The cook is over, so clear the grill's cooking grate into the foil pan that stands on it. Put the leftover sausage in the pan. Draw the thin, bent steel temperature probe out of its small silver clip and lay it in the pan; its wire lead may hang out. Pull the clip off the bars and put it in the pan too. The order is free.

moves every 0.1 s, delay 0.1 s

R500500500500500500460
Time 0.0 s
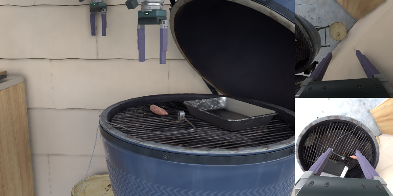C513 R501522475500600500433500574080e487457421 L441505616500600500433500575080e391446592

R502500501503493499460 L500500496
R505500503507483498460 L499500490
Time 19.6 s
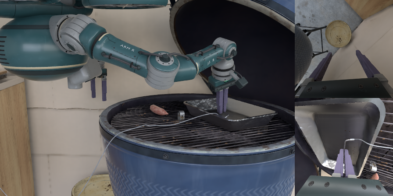C513 R561568499513590542410528467003e507524446 L440580604500600500433500575080e386522592

R500508500
hold
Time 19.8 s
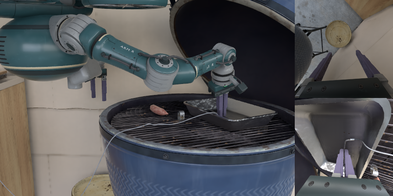C513 R561570499513590542410528467003e506525446 L440580604500600500433500575080e386522592

hold
R500500500
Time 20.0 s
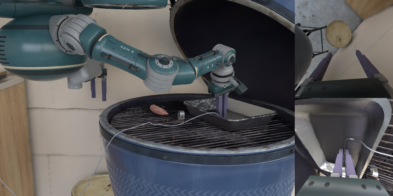C513 R561571499513590542410528467011e506526446 L440580603500600500433500575080e386522592

hold
hold
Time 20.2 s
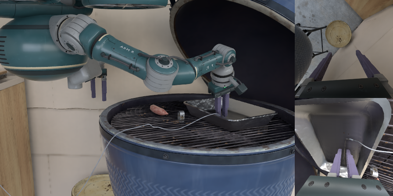C513 R561571499513590542410528467015e506526446 L440580603500600500433500575080e386522592

hold
hold
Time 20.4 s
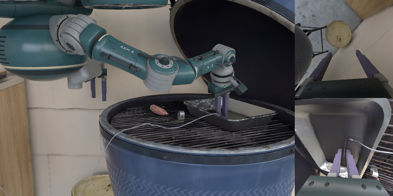C513 R561571499513590542410528467015e506526446 L440580603500600500433500575080e386522592

hold
hold
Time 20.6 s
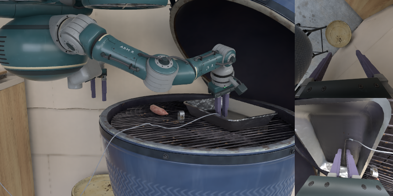C513 R561571499513590542410528467015e506526446 L440580603500600500433500575080e386522592

hold
hold
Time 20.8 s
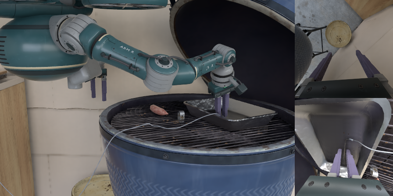C513 R561571499513590542410528467015e506526446 L440580603500600500433500575080e386522592

hold
hold
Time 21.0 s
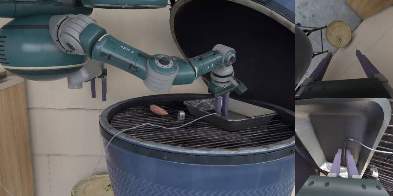C513 R561571499513590542410528467015e506526446 L440580603500600500433500575080e386522592

hold
hold
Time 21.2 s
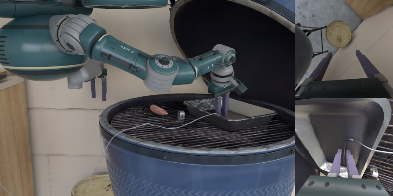C513 R561571499513590542410528467015e506526446 L440580603500600500433500575080e386522592

hold
hold
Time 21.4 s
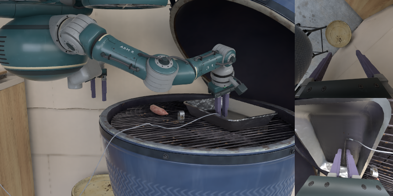C513 R561571499513590542410528467015e506526446 L440580603500600500433500575080e386522592

hold
hold
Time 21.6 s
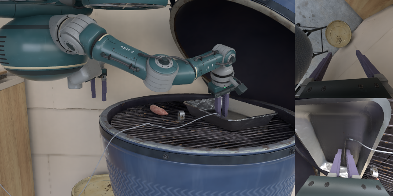C513 R561571499513590542410528467015e506526446 L440580603500600500433500575080e386522592

hold
hold
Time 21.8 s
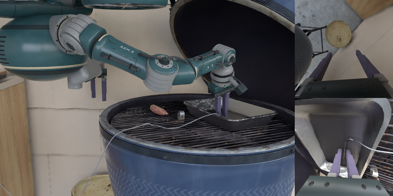C513 R561571499513590542410528467015e506526446 L440580603500600500433500575080e386522592

hold
R496484497500500501500
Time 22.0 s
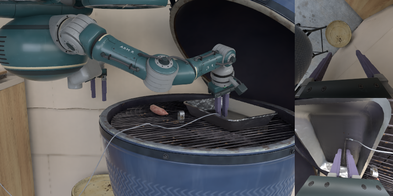C513 R561571499513590542410528467015e506526446 L440580603500600500433500575080e386522592

R490469494501500503516
R476466498501500507500
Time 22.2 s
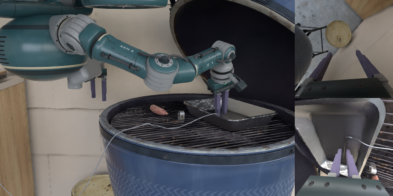C513 R560566499512590542410528467015e506525445 L440580604500600500433500575080e386522592

R460472505502499512500
R448486509503498515500
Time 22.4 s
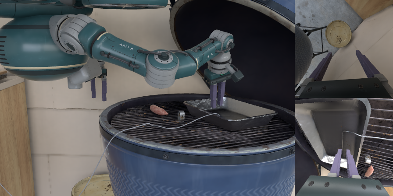C513 R554559498507590543408523468019e506522442 L440580603500600500433500575080e386522592

R443500510503498517500
R447514509503499516500
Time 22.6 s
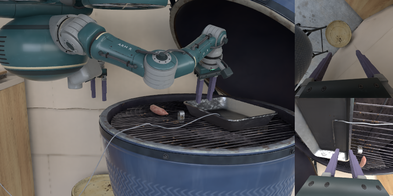C513 R542557501497589545407513467031e505522440 L440580603500600500433500575080e386522592

R456522507503499513500
R472518504502499508500
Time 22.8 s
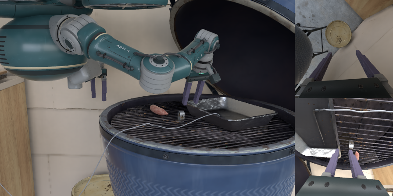C513 R532561502487587547406504467031e503525437 L440580604500600500433500575080e386522592

R489508502
hold
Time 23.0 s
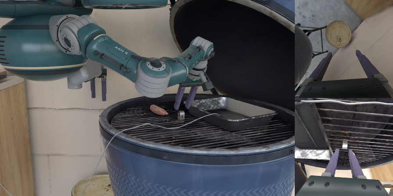C513 R527564503483586548406501466031e501527435 L440580603500600500433500575080e386522592

hold
hold
